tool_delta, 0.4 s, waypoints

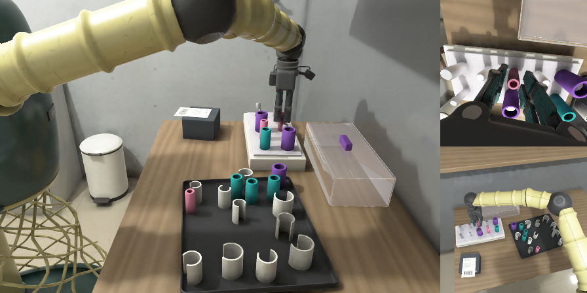R 198 416 1013, 0 100 1, -20 0 -98, 33. Base. Camera 526, 0 47 88, 100 0 0

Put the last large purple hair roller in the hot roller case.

R500499496500500500497
